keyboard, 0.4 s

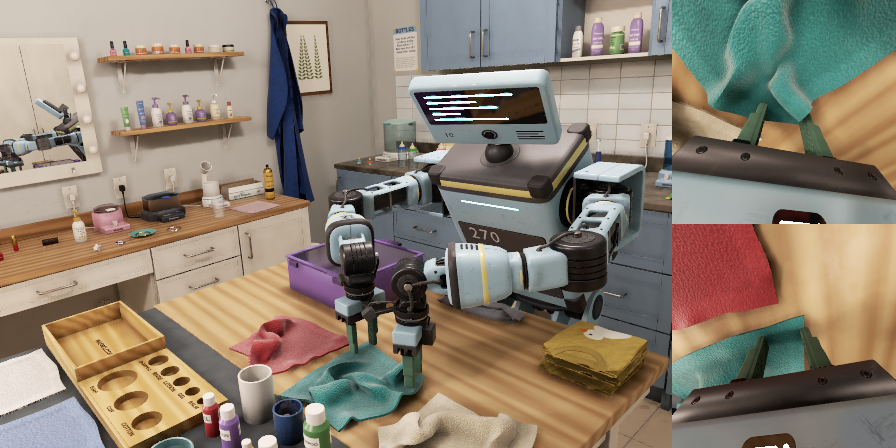R 21 598 1091, 1 100 1, 80 -1 60, 46. L 115 596 948, 0 100 -1, 38 1 92, 46. Base. Camera 619, -2 27 96, 100 7 0

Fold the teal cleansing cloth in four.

R> f6 L> f6 x1
